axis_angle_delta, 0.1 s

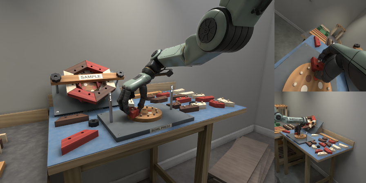R 468 378 59, -7 10 -99, -59 80 12, 36, tips 20 29 148, 31 84 150, 8 85 149, -14 51 67. Base. Camera -154 252 281, 96 16 -22, 17 -99 -1

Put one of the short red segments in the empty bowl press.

position: 0.1 -0.2 -0.1; rotation: -0.86 -0.02 -0.50 0.2; gripper: 2.4; thumb: 0.0 -0.1 0.0; index: 0.0 0.0 0.1; middle: 0.0 -0.1 0.0; ring: 0.0 -0.1 0.0
base: 0.0 0.0 0.0
